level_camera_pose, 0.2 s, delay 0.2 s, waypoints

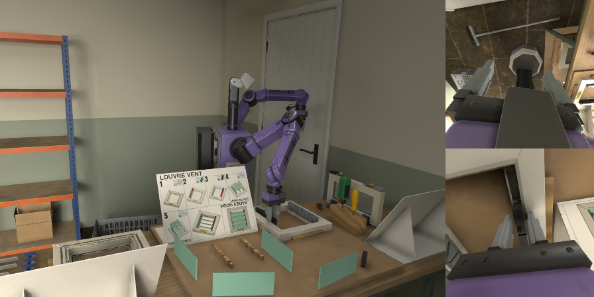R 247 635 1434, 0 100 -2, -89 0 -45, 29. L 508 337 2185, 0 100 0, 14 0 -99, 94. Base. Camera 708, 1 22 98, 100 -3 0
R562659608500600498411500455029 L627584796500600500514500401094 B500500500

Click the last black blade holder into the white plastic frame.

R571648599503600493426498432041 B501500501
